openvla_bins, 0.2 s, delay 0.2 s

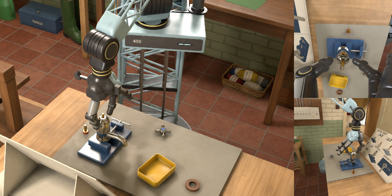R -146 61 1509, -4 78 63, 48 -54 70, 57, tips 0 -42 175, 30 125 157, 0 39 178, -30 124 157. Base. Camera 1144, 4 -78 -63

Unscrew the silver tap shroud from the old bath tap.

128 130 130 128 128 128 96 128 128 128 128 128 128 128 128 128 128 128 128 128 128 128
